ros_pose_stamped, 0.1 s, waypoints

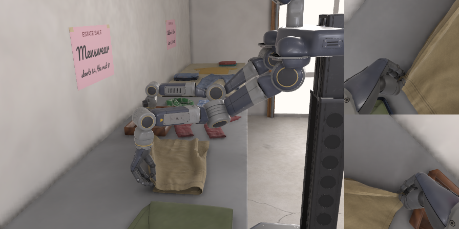R 665 -128 799, -38 3 -93, 93 -4 -38, 0, tips 13 49 121, 21 57 126, 3 58 125, -12 51 122, -28 53 109. L 545 305 800, -53 3 -85, -85 5 53, 0, tips 17 -49 120, 23 -61 126, 4 -57 124, -12 -53 122, -28 -56 109. Base. Camera 279 1279 1357, 18 -94 -30, -98 -17 -5
right_pose: {position: {x: 0.6648, y: -0.1284, z: 0.7992}, orientation: {x: -0.711, y: -0.677, z: 0.130, w: 0.142}}
right_gripper: {position: 0.0000}
right_thumb: {thumb_x: 0.0132, thumb_y: 0.0487, thumb_z: 0.1205}
right_index: {index_x: 0.0214, index_y: 0.0572, index_z: 0.1257}
right_middle: {middle_x: 0.0030, middle_y: 0.0577, middle_z: 0.1252}
right_ring: {ring_x: -0.0122, ring_y: 0.0507, ring_z: 0.1218}
right_little: {little_x: -0.0280, little_y: 0.0531, little_z: 0.1093}
left_pose: {position: {x: 0.5450, y: 0.3046, z: 0.8002}, orientation: {x: 0.661, y: -0.698, z: -0.202, w: 0.189}}
left_gripper: {position: 0.0000}
left_thumb: {thumb_x: 0.0168, thumb_y: -0.0493, thumb_z: 0.1196}
left_index: {index_x: 0.0233, index_y: -0.0608, index_z: 0.1256}
left_middle: {middle_x: 0.0040, middle_y: -0.0570, middle_z: 0.1243}
left_ring: {ring_x: -0.0121, ring_y: -0.0531, ring_z: 0.1216}
left_little: {little_x: -0.0277, little_y: -0.0556, little_z: 0.1093}
base: {forward: 0.0000, left: 0.0000, turn_left: 0.000}

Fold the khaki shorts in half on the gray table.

right_pose: {position: {x: 0.6644, y: -0.1288, z: 0.7985}, orientation: {x: -0.713, y: -0.676, z: 0.126, w: 0.135}}
right_gripper: {position: 0.0086}
right_thumb: {thumb_x: 0.0152, thumb_y: 0.0337, thumb_z: 0.1245}
right_index: {index_x: 0.0212, index_y: 0.0594, index_z: 0.1257}
right_middle: {middle_x: 0.0044, middle_y: 0.0597, middle_z: 0.1253}
right_ring: {ring_x: -0.0122, ring_y: 0.0600, ring_z: 0.1218}
right_little: {little_x: -0.0280, little_y: 0.0615, little_z: 0.1093}
left_pose: {position: {x: 0.5448, y: 0.3048, z: 0.7994}, orientation: {x: 0.661, y: -0.698, z: -0.201, w: 0.189}}
left_thumb: {thumb_x: 0.0167, thumb_y: -0.0513, thumb_z: 0.1188}
left_index: {index_x: 0.0205, index_y: -0.0507, index_z: 0.1223}
left_middle: {middle_x: 0.0040, middle_y: -0.0551, middle_z: 0.1235}
left_ring: {ring_x: -0.0121, ring_y: -0.0566, ring_z: 0.1216}
left_little: {little_x: -0.0277, little_y: -0.0591, little_z: 0.1093}
base: {forward: -0.0003, left: 0.0000, turn_left: 0.000}
